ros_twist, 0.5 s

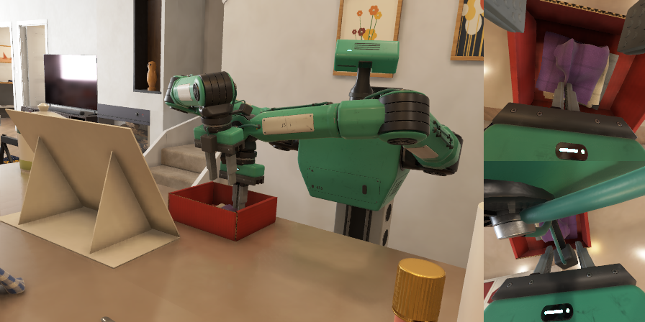R 593 -130 1057, -21 0 -98, 2 100 0, 46. L 505 -138 957, 5 0 -100, -2 -100 0, 4. Base. Camera 1329 427 1286, -81 -55 -20, -57 82 6

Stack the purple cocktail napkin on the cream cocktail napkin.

right_twist: {linear: {x: 0.000, y: 0.000, z: 0.000}, angular: {x: 0.00, y: 0.00, z: 0.00}}
right_gripper: {position: 0.046}
left_twist: {linear: {x: 0.000, y: 0.016, z: 0.004}, angular: {x: 0.00, y: 0.00, z: 0.00}}
left_gripper: {position: 0.006}
cmd_vel: {linear: {x: 0.000, y: 0.000}, angular: {z: 0.000}}
